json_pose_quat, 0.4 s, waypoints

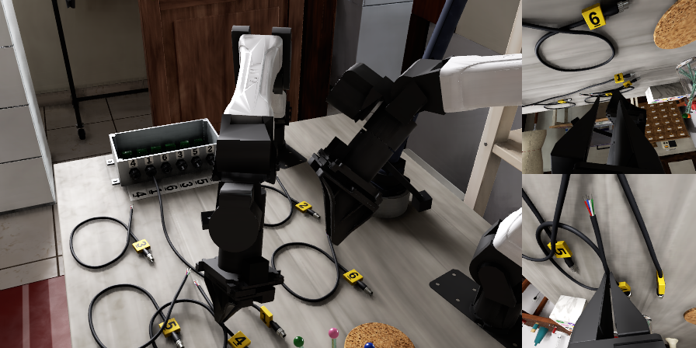R 417 98 29, 26 28 -92, -97 7 -25, 4. L 229 120 110, 66 -9 -75, 42 87 26, 26. Camera 649 547 603, -46 -69 -55, -84 55 1
{"right": {"position": [0.417, 0.098, 0.029], "rotation": [0.193, -0.682, 0.705, 0.012], "gripper": 0.004}, "left": {"position": [0.229, 0.120, 0.110], "rotation": [0.353, 0.250, 0.901, 0.047], "gripper": 0.026}}

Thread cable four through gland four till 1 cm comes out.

{"right": {"position": [0.414, 0.100, 0.032], "rotation": [0.195, -0.681, 0.706, 0.010], "gripper": 0.000}}
